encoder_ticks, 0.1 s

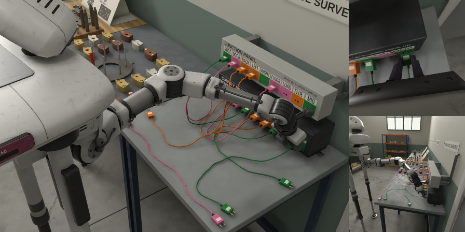R joints -11 94 97 80 -68 -70 -65, 875 -307 49, 50 -8 -86, -16 -99 0, 24. Torso joints 620. Base. Camera -122 -757 941, 54 58 -60, 73 -68 0
1927,3120,3146,2953,1273,1253,1304,24,620,0,0,2048

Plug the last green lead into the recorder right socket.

1937,3114,3148,2924,1280,1263,1319,0,620,0,0,2048
